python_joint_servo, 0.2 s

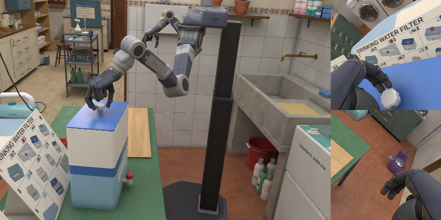R joints 82 59 -48 118 76 -101 -3, 386 -335 400, 0 0 -100, 94 33 0, 53, tips 15 13 124, 24 81 126, 7 81 125, -10 40 66, -21 39 59. L joints 83 59 -23 69 37 -89 -18, 346 704 352, -1 0 -100, -83 -56 1, 36, tips 15 -22 124, 24 -73 125, 6 -73 125, -10 -41 57, -22 -41 51. Torso joints 745. Base. Camera -23 1652 740, 13 -92 -37, -98 -16 6
right.servo_j([1.437, 1.030, -0.842, 2.056, 1.319, -1.763, -0.045])
right.gripper.move(0.053)
right.move_thumb(0.015, 0.013, 0.124)
right.move_index(0.024, 0.081, 0.126)
right.move_middle(0.007, 0.081, 0.125)
right.move_ring(-0.010, 0.040, 0.066)
right.move_little(-0.021, 0.039, 0.059)
left.servo_j([1.441, 1.038, -0.403, 1.208, 0.645, -1.559, -0.317])
left.gripper.move(0.036)
left.move_thumb(0.015, -0.022, 0.124)
left.move_index(0.024, -0.073, 0.125)
left.move_middle(0.006, -0.073, 0.125)
left.move_ring(-0.010, -0.041, 0.057)
left.move_little(-0.022, -0.041, 0.051)
torso.move(0.745)
base.move(0.000, 0.000, 0.000)

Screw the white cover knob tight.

right.servo_j([1.436, 1.030, -0.842, 2.055, 1.318, -1.762, -0.045])
right.move_index(0.025, 0.081, 0.126)
right.move_little(-0.021, 0.040, 0.059)
left.servo_j([1.378, 0.987, -0.433, 1.326, 0.329, -1.583, 0.177])
left.gripper.move(0.038)
left.move_thumb(0.015, -0.021, 0.124)
left.move_index(0.024, -0.072, 0.125)
left.move_ring(-0.010, -0.040, 0.062)
left.move_little(-0.022, -0.040, 0.055)
